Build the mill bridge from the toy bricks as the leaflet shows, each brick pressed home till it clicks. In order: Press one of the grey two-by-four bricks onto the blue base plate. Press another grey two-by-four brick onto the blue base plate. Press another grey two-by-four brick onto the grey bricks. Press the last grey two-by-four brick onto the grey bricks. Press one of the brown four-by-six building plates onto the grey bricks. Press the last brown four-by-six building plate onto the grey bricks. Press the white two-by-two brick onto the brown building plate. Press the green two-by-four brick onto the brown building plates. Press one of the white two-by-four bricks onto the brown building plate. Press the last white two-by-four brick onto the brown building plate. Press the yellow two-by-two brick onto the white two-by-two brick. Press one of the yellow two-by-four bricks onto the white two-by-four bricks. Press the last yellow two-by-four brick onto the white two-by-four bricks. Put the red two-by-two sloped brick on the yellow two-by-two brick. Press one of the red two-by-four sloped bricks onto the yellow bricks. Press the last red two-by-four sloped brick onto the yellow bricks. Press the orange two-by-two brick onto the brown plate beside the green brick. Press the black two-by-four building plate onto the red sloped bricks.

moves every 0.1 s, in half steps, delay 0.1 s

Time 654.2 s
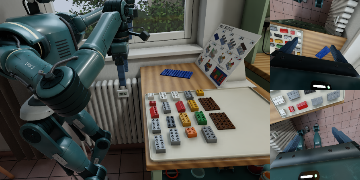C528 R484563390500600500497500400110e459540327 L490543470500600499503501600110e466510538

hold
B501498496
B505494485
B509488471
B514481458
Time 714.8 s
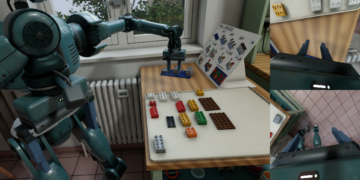C528 R462563311500600500446500416110e409540270 L543597462500600500406500535039e485531509

L470498400498488502500
L470500400498488502500
L470500400500488500500
Re500502500 L469500402500490500500e559494451
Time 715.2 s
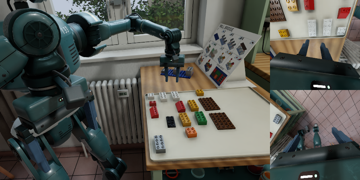C528 R462563311500600500446500416110e409540270 L536596440500600500404500527039e495531502

L469500402500490500500e556492442
L470498400500488500500e559494435
L470498400500488500500e559496427
L470498400498488500500e553492422
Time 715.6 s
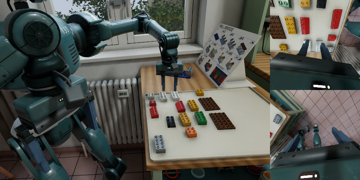C528 R462563311500600500446500416110e409540270 L528596415500600501402500517039e511530485

L470500400498488500500
L470498400498490500500
L470498400500490500500
L472500400500488500500
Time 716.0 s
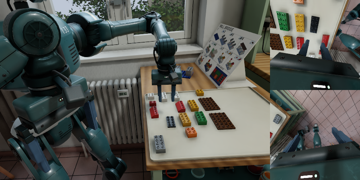C528 R462563311500600500446500416110e409540270 L522596396500600500400500510039e519529470

L470502400498488500500e524500403
L469502402498490500500e516498401
L470506400498492500500e509504398
L473512404e502508403
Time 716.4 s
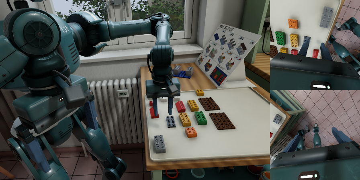C528 R462563311500600500446500416110e409540270 L515596374500600500400500501039e525529447

L479522428500498500500
L485528453
L494528477
L499520494
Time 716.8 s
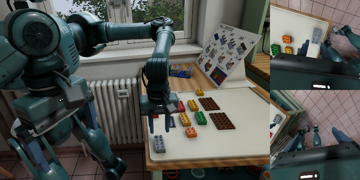C528 R462563311500600500446500416110e409540270 L510601357499600501400499499039e524532430

L500510500
L500504502
hold
hold
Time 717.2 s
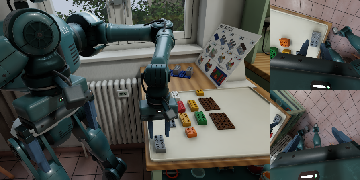C528 R462563311500600500446500416110e409540270 L510604356500600500400500499039e524533429

hold
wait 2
L500514500500500498500
L500530500
L500538500
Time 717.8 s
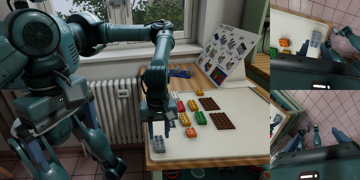C528 R462563311500600500446500416110e409540270 L510606357500600500400500499039e524534429

L502538500
L502528500
L500516500
hold
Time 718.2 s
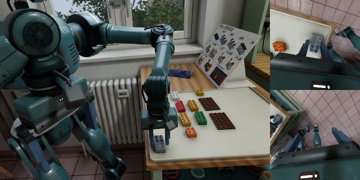C528 R462563311500600500446500416110e409540270 L510613356500600500400500499039e524538428

L500502500
L500500500500498500461
hold
hold
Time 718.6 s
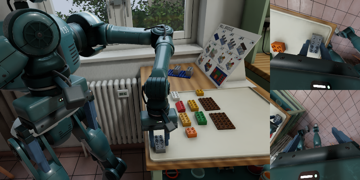C528 R462563311500600500446500416110e409540270 L510613357500600500400500498032e524538428

hold
hold
hold
L500482500
L500464502
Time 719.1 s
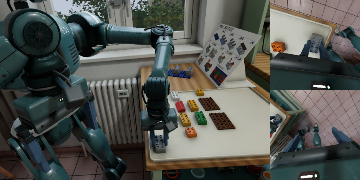C528 R462563311500600500446500416110e409540270 L510613357500600500400500498030e524538428

L502446512
L505438529500502500500
L510448560500504500500
L516466590500506500500
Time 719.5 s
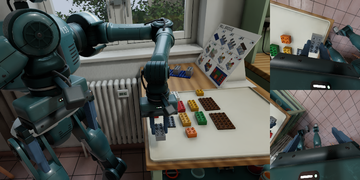C528 R462563311500600500446500416110e409540270 L511601361501600500400501499030e525533432

L517480604500508502500
L519488608502508502500e486486611
L519494608502510500500
L517498606502512500500
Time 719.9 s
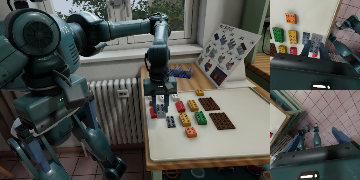C528 R462563311500600500446500416110e409540270 L515597384501600499400501505030e524529455

L519500606502512500500
L519498606500510500500
L519496608500510502500
L519496606502512502500
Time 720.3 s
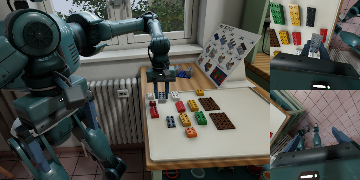C528 R462563311500600500446500416110e409540270 L520596408501600499401501514030e514529480

L519496606502512500500
L519498606500510500500
L517498606500510500500
L517498606502512500500
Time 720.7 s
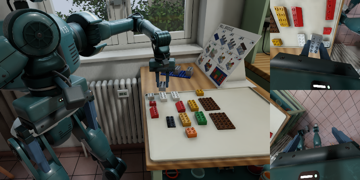C528 R462563311500600500446500416110e409540270 L524595432500600499402500522030e498530500

L519496606502512500500e419510548
L521496609500510500500e423512540
L519498606500512500500e430512531
L519498606502512500500e442508523
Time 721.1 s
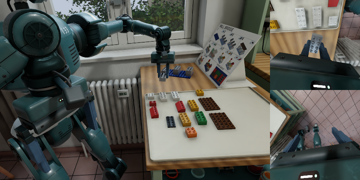C528 R462563311500600500446500416110e409540270 L529594456500600499405500530030e480532511

L519496606502512500500e448506518
L519496606500512500500e455506513
L519498606500510500500e462506510
L519498606502510500500e475502506
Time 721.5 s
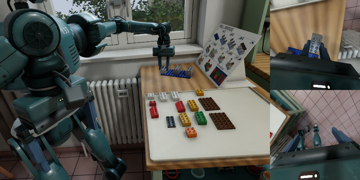C528 R462563311500600500446500416110e409540270 L533594480500600499408500539030e468534515

L519498606502512498500e479500505
L521498607500512498500e489500502
L521502607500508500500
L520510603502506500500
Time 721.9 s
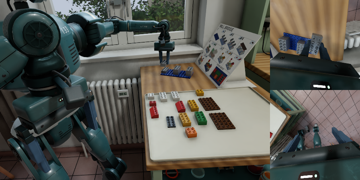C528 R462563311500600500446500416110e409540270 L538593506500600499411500546030e464534517

L515522580
L510530552e509504497
L506526525e511510498
L503518507
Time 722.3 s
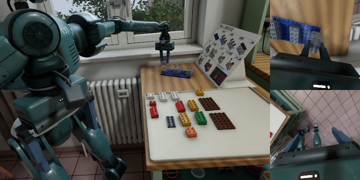C528 R462563311500600500446500416110e409540270 L540598519500600500412500548030e466534516

L502512500
L500508498
L500504498
hold
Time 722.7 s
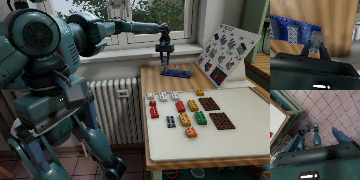C528 R462563311500600500446500416110e409540270 L541601519500600500412500548030e466535516

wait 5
L502514502500502500500
L502526502
L500526500
L500520500
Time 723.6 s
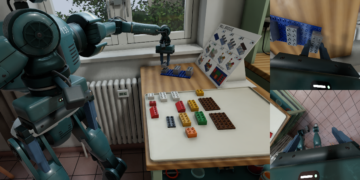C528 R462563311500600500446500416110e409540270 L541603519500600500412500548030e467535516

L500516500
L500514500
L500520500
L500534500
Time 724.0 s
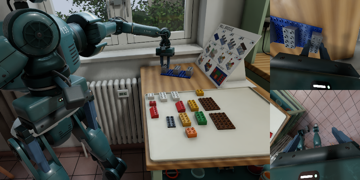C528 R462563311500600500446500416110e409540270 L541607519500600500412500548030e468535515

L500538500
L500538502498500502500
L500540500500500502500
L500538500502500500500
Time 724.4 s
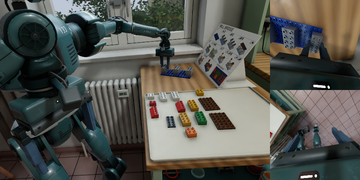C528 R461563310500600501446501416110e409540270 L541608519501600500412501548030e469534515

L500526500
L500516500498500502500
L500514500
hold
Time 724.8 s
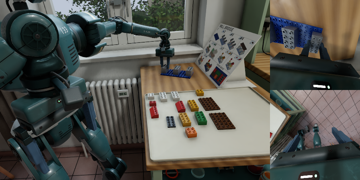C528 R462563311500600500446500416110e409540270 L541608519501600501412500548030e468534515

hold
hold
L500508500
L500502500498500502510
L500500500498500502509
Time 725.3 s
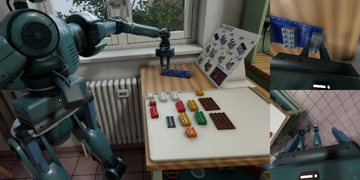C528 R462563311500600500446500416110e409540270 L541608519501600501412500548031e468534516

hold
hold
L500496500
L500484500e494506501
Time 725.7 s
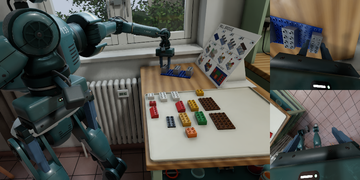C528 R462563311500600500446500416110e409540270 L541608519500600500412500548039e468534516

L500470498
L505462483
L512460463500498500534
L521468436500494500500
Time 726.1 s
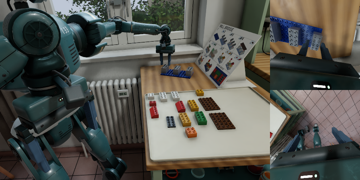C528 R462563311500600500446500416110e409540270 L542601517501600500412501548039e467534516

L526480413500490502500
L530490404500488502500
L532494402500486500500
L532498402500484500500
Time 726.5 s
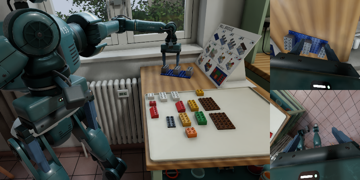C528 R462563311500600500446500416110e409540270 L547597498500600500409500541073e473533514

L530500402500484500500
L530500402500484500500
L532498402500484500500
L532498402500484500500
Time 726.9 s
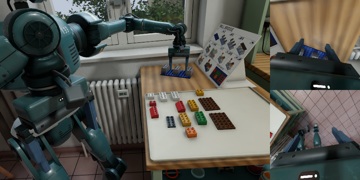C528 R462563311500600500446500416110e409540270 L554597476500600501404500529073e485531508

L530498402498484500500
L530498402498486500500
Re500502500 L532498402500486500500e562488445
L532498402500484500500
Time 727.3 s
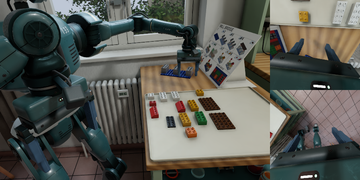C528 R462563311500600500446500416110e409540270 L561596453499600500402499518073e499531499

L532496402500484498500
L530502402500484498500
L533502400498484498500
L530506402498486500500
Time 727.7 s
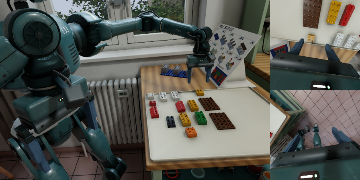C528 R462563311500600500446500416110e409540270 L569596428500600500400500503073e515529480

L529512408500490500500
L524522427500494500500
L514530452
L508526479
